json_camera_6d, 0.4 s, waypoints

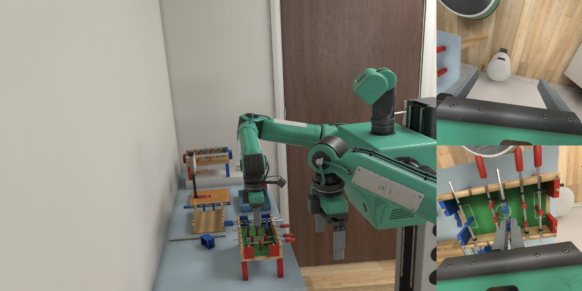R 134 261 1295, 9 95 28, 1 28 -96, 6. L 257 219 874, 9 95 28, 7 28 -96, 110. Base. Camera 1550, -9 -96 -28
{"right": {"position": [0.134, 0.261, 1.295], "rotation": [0.996, -0.090, -0.016, 0.010, 0.284, -0.959], "gripper": 0.006}, "left": {"position": [0.257, 0.219, 0.874], "rotation": [0.993, -0.110, 0.043, 0.072, 0.277, -0.958], "gripper": 0.110}, "base": [0.000, 0.000, 0.000]}

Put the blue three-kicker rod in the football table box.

{"right": {"position": [0.136, 0.291, 1.304], "rotation": [0.996, -0.090, -0.016, 0.010, 0.284, -0.959], "gripper": 0.000}, "left": {"position": [0.257, 0.219, 0.874], "rotation": [0.993, -0.109, 0.043, 0.072, 0.276, -0.958], "gripper": 0.110}, "base": [0.000, 0.000, 0.000]}
